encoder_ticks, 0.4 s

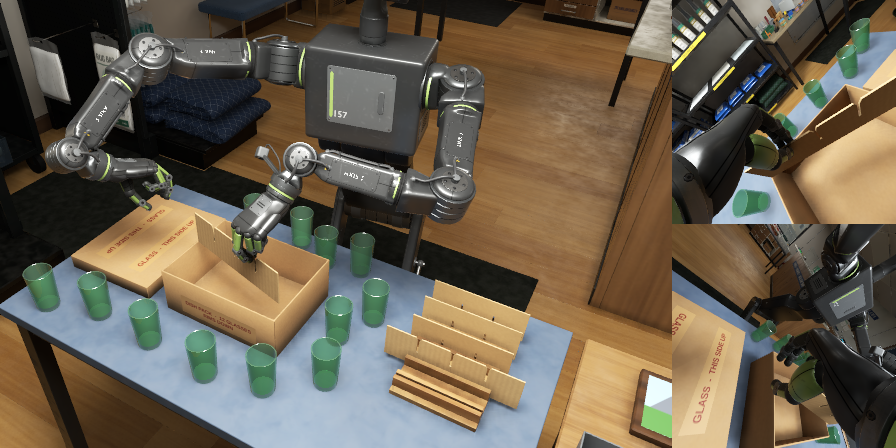R joints 108 48 -140 57 -27 111 19, 431 -379 210, -13 33 -93, -88 40 26, 30, tips 15 25 124, 24 69 125, 6 69 125, -10 40 66, -21 39 59. L joints 75 10 -78 96 41 -74 56, 519 -105 201, 6 -7 -100, -88 47 -9, 0, tips 14 -39 124, 23 -53 125, 6 -52 125, -10 -43 55, -22 -42 51. Torso joints 464. Base. Camera 1361 344 981, -77 -24 -60, -32 95 3
3276,2590,461,2699,1743,3316,2267,30,15,25,124,24,69,125,6,69,125,-10,40,66,-21,39,59,2898,2167,1162,3142,2519,1204,2690,0,14,-39,124,23,-53,125,6,-52,125,-10,-43,55,-22,-42,51,464,0,0,2048

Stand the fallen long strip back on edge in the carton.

3276,2590,461,2698,1743,3317,2267,30,15,24,124,24,70,125,6,69,125,-10,40,66,-21,39,59,2869,2174,1159,3127,2517,1232,2683,0,15,-50,121,22,-48,123,6,-47,122,-10,-43,56,-22,-42,51,464,0,0,2048
